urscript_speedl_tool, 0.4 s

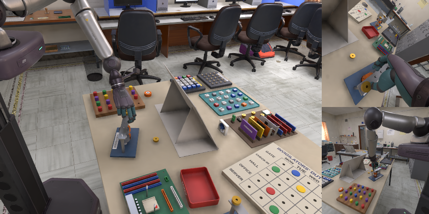R -123 620 803, 0 100 0, 51 0 -86, 40, tips 9 18 124, 24 72 126, 6 73 125, -10 40 66, -21 39 59. Camera 749, 2 57 82, 100 -4 0

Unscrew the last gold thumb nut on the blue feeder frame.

speedl(in_tool([0.049, -0.076, 0.001, 0.00, 0.00, 0.00]), a=5)
rq_move(166)
set_thumb([0.010, 0.006, 0.001])
set_index([0.000, 0.000, 0.000])
set_middle([0.000, 0.000, 0.000])
set_ring([0.000, 0.000, 0.000])
set_little([0.000, 0.000, 0.000])
